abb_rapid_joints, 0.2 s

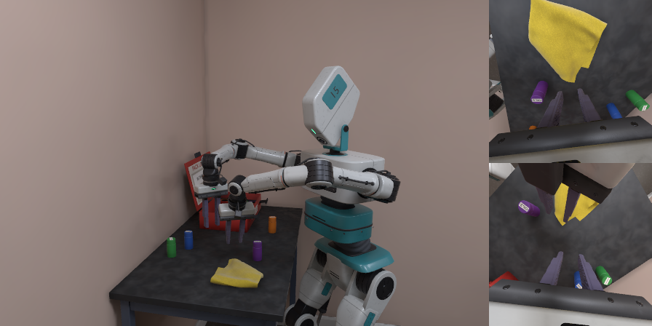R joints 106 34 -103 81 -76 88 -47, 532 -196 150, -1 0 -100, 100 4 -1, 38. L joints 107 3 -115 72 -49 60 129, 480 -92 109, -10 -34 -94, 96 -26 -1, 38. Torso joints 323. Base. Camera 1053 1092 669, -45 -87 -19, -89 46 0
T_ROB_R: MoveAbsJ [105.6,33.6,-103.0,81.0,-76.4,88.3,-46.5], vmax, fine, tool0;
T_ROB_R: g_MoveTo 37.8;
T_ROB_L: MoveAbsJ [106.5,3.4,-114.9,71.8,-49.1,59.8,129.3], vmax, fine, tool0;
T_ROB_L: g_MoveTo 37.7;
Set_torso [322.6];
Set_base [0.0,0.0,0.0];

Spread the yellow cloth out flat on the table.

T_ROB_R: MoveAbsJ [104.4,34.0,-102.9,81.5,-77.2,87.1,-51.3], vmax, fine, tool0;
T_ROB_L: MoveAbsJ [107.0,2.6,-117.2,73.4,-48.5,54.5,134.2], vmax, fine, tool0;
Set_torso [323.4];
